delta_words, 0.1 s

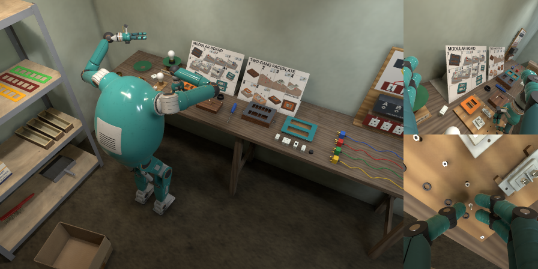R -158 1312 1569, 8 100 1, 94 -8 32, 11, tips 0 -15 145, 12 13 146, -12 13 146. L -394 978 1822, 98 7 16, 18 -35 -92, 126, tips 0 75 145, 12 -74 147, -12 -74 147. Base. Camera 2171, 0 73 68, 100 0 0

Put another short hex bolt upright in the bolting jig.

R right 1 down 9 away 1 tipaway 0 close 2t500501500i500500500m500499500 L right 0 B500500500
